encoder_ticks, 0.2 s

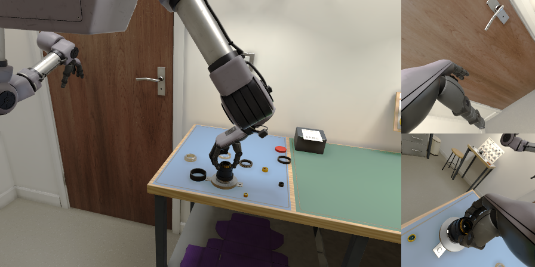R joints -19 38 102 72 -90 -105, 232 -370 70, 0 0 -100, -33 94 0, 41, tips 15 18 124, 23 74 126, 5 73 126, -11 40 65, -27 38 58. L joints -13 8 128 -11 -68 2, 419 353 252, 17 30 -94, -98 -2 -18, 96, tips 15 12 123, 26 -105 124, 5 -106 125, -16 -106 122, -40 -102 103. Torso joints 699. Base. Camera -592 -474 544, 89 21 -40, 25 -97 5
1830,2480,3214,2867,1028,856,41,15,18,124,23,74,126,5,73,126,-11,40,65,-27,38,58,1899,2140,3499,1919,1275,2067,96,15,12,123,26,-105,124,5,-106,125,-16,-106,122,-40,-102,103,699,0,0,2048

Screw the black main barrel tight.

1781,2520,3234,2913,1148,954,25,17,39,119,22,63,123,5,62,122,-11,40,62,-27,38,56,1899,2139,3499,1919,1275,2067,96,15,12,123,26,-105,124,5,-106,125,-16,-106,122,-40,-102,103,699,0,0,2048
